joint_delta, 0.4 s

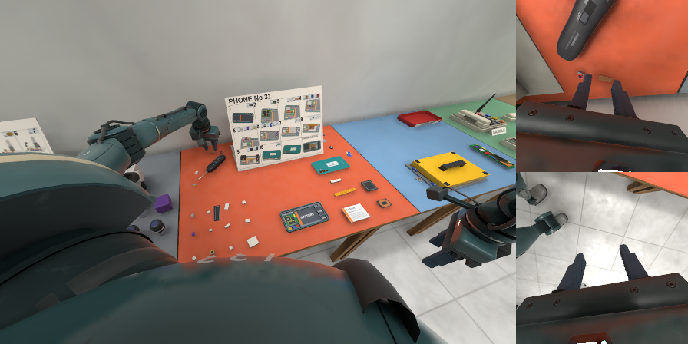R joints 86 59 -97 111 -96 81 -19, 420 -259 133, -1 0 -100, 95 -31 0, 56. L joints 58 53 -61 50 71 -68 17, 554 531 43, 19 7 -98, -38 93 0, 33. Torso joints 390. Base. Head 28 47. Camera 100 38 557, 60 32 -73, 47 -88 0

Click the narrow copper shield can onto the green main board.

L519436505359497531416500 B500500500
